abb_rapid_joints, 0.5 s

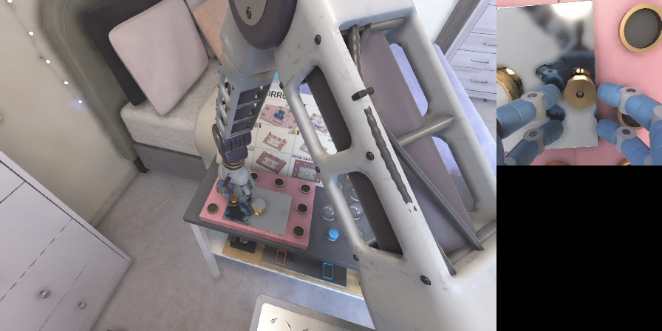R joints -43 49 108 0 23 -43, 627 362 52, 0 0 -100, 6 100 0, 31, tips 18 -24 146, 18 23 146, -18 23 146, -18 -23 146. Torso joints 485. Base. Camera 247 211 672, 62 18 -76, 28 -96 0
MoveAbsJ [-43.3,48.8,108.2,-0.1,23.1,-43.4], vmax, fine, tool0;
g_MoveTo 30.9;
Set_thumb [18.1,-23.6,146.5];
Set_index [18.4,23.4,146.3];
Set_middle [-18.4,22.9,146.3];
Set_ring [-18.4,-22.9,146.5];
Set_torso [485.3];
Set_base [0.0,0.0,0.0];

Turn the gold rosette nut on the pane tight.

MoveAbsJ [-45.5,49.2,107.3,-0.5,23.6,-107.7], vmax, fine, tool0;
Set_thumb [18.1,-24.3,146.1];
Set_index [18.4,23.2,145.8];
Set_middle [-18.4,23.0,146.3];
Set_ring [-18.4,-23.0,146.4];
Set_base [0.0,-0.1,0.0];
